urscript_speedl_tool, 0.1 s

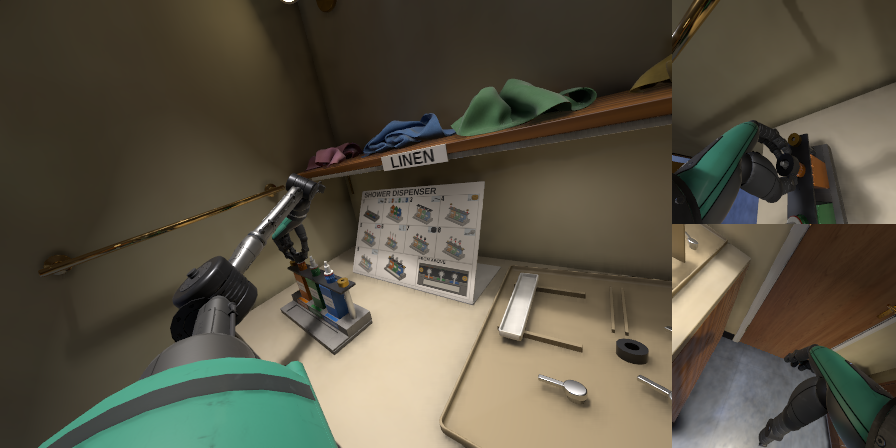R 371 345 -166, 0 100 0, 91 0 41, 96, tips 15 -12 123, 21 106 124, 4 106 125, -13 107 122, -28 104 102. L -189 262 706, 2 100 -1, 87 -2 -49, 27, tips 15 -26 124, 23 -67 125, 6 -68 125, -10 -43 56, -22 -42 51. Base. Head 67 9. Camera 438, -8 27 96, 96 27 0

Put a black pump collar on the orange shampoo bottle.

speedl(in_tool([0.000, 0.000, 0.000, 0.00, 0.00, 0.00]), a=5) # right
rq_move(0) # right
set_thumb([0.000, 0.000, 0.000]) # right
set_index([0.000, 0.000, 0.000]) # right
set_middle([0.000, 0.000, 0.000]) # right
set_ring([0.000, 0.000, 0.000]) # right
set_little([0.000, 0.000, 0.000]) # right
speedl(in_tool([-0.005, -0.002, 0.012, 0.00, 0.00, 0.00]), a=5) # left
rq_move(224) # left
set_thumb([0.000, 0.000, 0.000]) # left
set_index([0.000, 0.000, 0.000]) # left
set_middle([0.000, 0.000, 0.000]) # left
set_ring([0.000, 0.000, 0.000]) # left
set_little([0.000, 0.000, 0.000]) # left
set_base([0.000, 0.000, 0.00])
set_head([0.00, 0.00])
